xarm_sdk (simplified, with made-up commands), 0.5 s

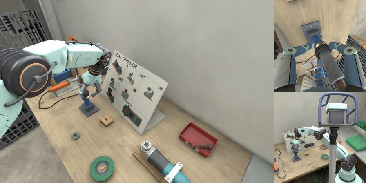R 507 341 129, -31 29 -91, -68 60 42, 54, tips 0 -33 147, 30 18 147, -32 18 147. Base. Camera 277 -270 664, 54 53 -66, 71 -70 1
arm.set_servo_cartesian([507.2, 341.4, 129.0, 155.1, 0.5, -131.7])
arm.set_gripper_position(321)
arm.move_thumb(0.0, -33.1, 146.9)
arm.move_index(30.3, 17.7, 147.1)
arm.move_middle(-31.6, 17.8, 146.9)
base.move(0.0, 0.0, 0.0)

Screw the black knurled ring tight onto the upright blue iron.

arm.set_servo_cartesian([508.0, 343.6, 129.0, 155.1, 0.4, -119.0])
arm.set_gripper_position(156)
arm.move_thumb(0.0, -2.2, 131.8)
arm.move_index(-8.6, -4.8, 122.3)
arm.move_middle(7.9, -4.4, 122.5)
base.move(-0.1, 0.0, 0.0)
